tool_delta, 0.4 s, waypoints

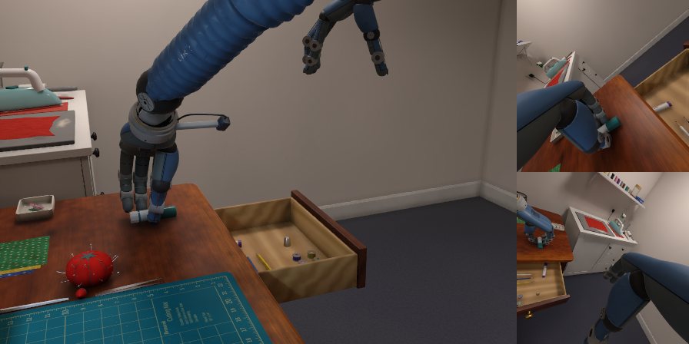R 210 158 1284, 0 100 0, -90 0 44, 154, tips 26 -17 196, 37 167 199, 7 168 200, -22 168 194. L -238 411 1010, -16 99 -1, 34 4 -94, 25, tips 26 -48 198, 37 -99 199, 7 -98 199, -22 -98 194. Camera 551, -1 32 95, 100 3 0

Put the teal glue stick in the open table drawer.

R500500500500500500500 L501499505501500500479t502480495i499509497m500503498r500502500
